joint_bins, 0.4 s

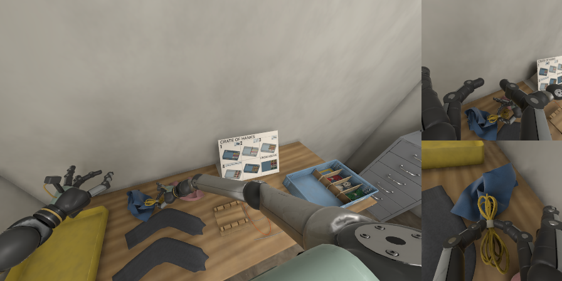R joints 45 11 -74 55 -27 2 117, 608 124 46, 28 74 -61, 96 -25 13, 9, tips 0 -17 144, 23 92 138, 0 9 145, -23 90 139. L joints -11 37 16 132 -41 -18 146, 556 238 398, 85 -48 -21, -49 -87 1, 28, tips 0 24 145, 23 -103 129, 0 -22 147, -23 -102 129. Torso joints 881. Base. Camera 136 -26 818, 72 -26 -64, -33 -94 0

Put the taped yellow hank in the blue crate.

128 173 143 186 98 138 138 1 128 124 130 128 123 131 128 133 131 128 126 129 128 128 128 128 128 128 128 56 128 128 128 128 128 128 128 128 128 128 128 128 128 128 128 128
